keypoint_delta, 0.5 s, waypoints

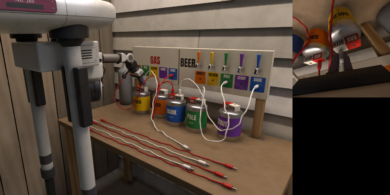R -25 320 1518, 44 82 36, -62 -1 78, 14. Base. Camera 539, 0 27 96, 100 1 0

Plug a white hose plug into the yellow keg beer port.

R503528504488504505505504484 B500500500
